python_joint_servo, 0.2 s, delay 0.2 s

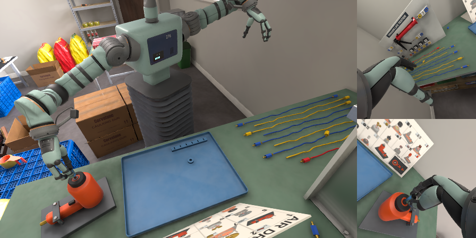R joints -13 67 39 101 88 -88 44, 378 -613 195, 4 2 -100, 90 -43 3, 10, tips 12 28 104, 20 50 106, 5 50 105. L joints 93 85 -55 124 114 -102 94, 455 233 362, 0 0 -100, -100 0 0, 81, tips 13 10 103, 18 -89 104, 3 -90 105. Torso joints 252. Base. Camera 846 -544 609, -61 47 -64, 67 73 -10
right.servo_j([-0.218, 1.178, 0.684, 1.761, 1.539, -1.541, 0.770])
right.gripper.move(0.010)
right.move_thumb(0.012, 0.028, 0.104)
right.move_index(0.020, 0.050, 0.106)
right.move_middle(0.005, 0.050, 0.105)
left.servo_j([1.616, 1.483, -0.957, 2.158, 1.998, -1.780, 1.645])
left.gripper.move(0.081)
left.move_thumb(0.013, 0.010, 0.103)
left.move_index(0.018, -0.089, 0.104)
left.move_middle(0.003, -0.090, 0.105)
torso.move(0.252)
base.move(0.000, 0.000, 0.000)

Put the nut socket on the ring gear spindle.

right.servo_j([-0.218, 1.157, 0.680, 1.769, 1.518, -1.521, 0.760])
right.gripper.move(0.000)
right.move_thumb(0.014, 0.045, 0.098)
right.move_index(0.017, 0.037, 0.101)
right.move_middle(0.005, 0.044, 0.102)
